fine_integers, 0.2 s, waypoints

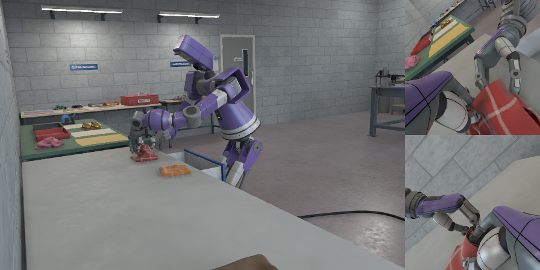R 506 -31 850, 31 92 -25, 95 -32 -1, 17, tips 15 31 124, 21 63 125, 4 63 125, -13 63 122. L 575 -25 841, 0 0 -100, 0 100 0, 0, tips 20 -48 121, 23 -61 127, 5 -49 123, -13 -49 122. Base. Camera 1126 1773 1257, -47 -86 -18, -87 48 -5
50563,-3107,84964,-16607,-11766,-12813,1706,1482,3097,12404,2078,6302,12509,397,6305,12525,-1257,6328,12168,57490,-2479,84108,49,31411,45,0,1992,-4846,12114,2263,-6144,12724,490,-4933,12315,-1270,-4884,12192,0,0,0

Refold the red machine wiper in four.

49850,-3202,85264,-16539,-11825,-12759,1765,1482,2997,12404,2119,6259,12480,389,6359,12525,-1260,6335,12166,57490,-2482,84103,52,31415,45,0,2005,-7176,10794,1939,-3476,11567,474,-4415,12021,-1270,-4877,12193,-2,1,0
